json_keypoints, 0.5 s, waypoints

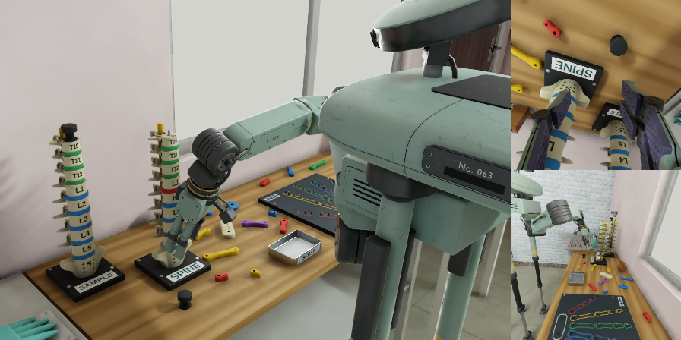R 581 155 147, 34 8 -94, -38 92 -6, 62. Base. Camera -213 674 720, 68 -62 -39, -66 -75 3
{"arm": {"points": [540.0, 146.0, 259.0, 596.5, 117.4, 149.1, 565.5, 193.3, 144.1]}, "base": [0.0, 0.0, 0.000]}

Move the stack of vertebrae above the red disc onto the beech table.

{"arm": {"points": [560.0, 116.4, 342.4, 640.4, 81.8, 250.6, 633.1, 163.7, 250.2]}}
